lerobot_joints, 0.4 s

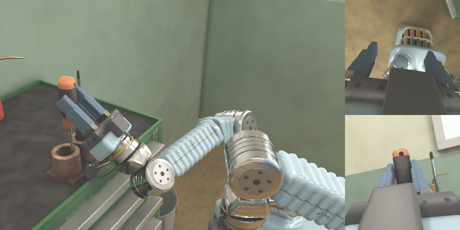R joints -26 35 11 69 -156 76 105, 662 -89 1145, 64 -38 67, -51 -86 0, 34. L joints -30 13 -8 59 -19 115 16, 425 203 957, 0 0 -100, 0 -100 0, 94. Torso joints 250. Camera 631 549 1476, -22 -83 -50, -97 23 4
{"right_j1.pos": -26.3, "right_j2.pos": 34.8, "right_j3.pos": 10.8, "right_j4.pos": 69.3, "right_j5.pos": -156.2, "right_j6.pos": 75.5, "right_j7.pos": 105.3, "right_grip.pos": 36, "left_j1.pos": -30.5, "left_j2.pos": 12.7, "left_j3.pos": -7.6, "left_j4.pos": 58.9, "left_j5.pos": -18.6, "left_j6.pos": 115.3, "left_j7.pos": 15.9, "left_grip.pos": 100, "t1.pos": 250.4}

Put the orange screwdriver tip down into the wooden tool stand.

{"right_j1.pos": -26.2, "right_j2.pos": 34.7, "right_j3.pos": 10.7, "right_j4.pos": 69.6, "right_j5.pos": -156.2, "right_j6.pos": 75.6, "right_j7.pos": 105.4, "right_grip.pos": 60, "left_j1.pos": -30.5, "left_j2.pos": 12.7, "left_j3.pos": -7.6, "left_j4.pos": 58.9, "left_j5.pos": -18.6, "left_j6.pos": 115.3, "left_j7.pos": 15.9, "left_grip.pos": 100, "t1.pos": 250.4}
